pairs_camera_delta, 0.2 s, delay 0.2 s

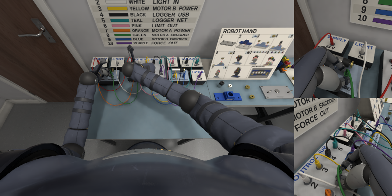R 0 -186 758, -10 -12 99, 98 -15 8, 2, tips 15 34 125, 17 57 126, 6 45 64, -11 42 56, -22 41 51. L -228 -151 738, 45 5 89, 64 67 -36, 2, tips 13 -34 125, 17 -56 126, 7 -45 64, -10 -43 57, -22 -42 51. Base. Head 0 63. Camera 667, 0 -45 -89

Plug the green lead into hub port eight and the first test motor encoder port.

R: position x=-1 y=+1 z=+2 rotation rx=-0.2 ry=+0.0 rz=+0.0 grip=-2 thumb thumb_x=+2 thumb_y=+10 thumb_z=-3 index index_x=+1 index_y=-11 index_z=-4 middle middle_x=+0 middle_y=+0 middle_z=-1 ring ring_x=+0 ring_y=+0 ring_z=+0 little little_x=+1 little_y=+0 little_z=+0 | L: position x=+0 y=+1 z=+3 rotation rx=-0.3 ry=+0.0 rz=+0.0 grip=-2 thumb thumb_x=+3 thumb_y=-17 thumb_z=-5 index index_x=+2 index_y=+16 index_z=-6 middle middle_x=+0 middle_y=+0 middle_z=-1 ring ring_x=+0 ring_y=+0 ring_z=-1 little little_x=+0 little_y=+0 little_z=+0 | base forward=+0 left=+0 turn_left=+0.0
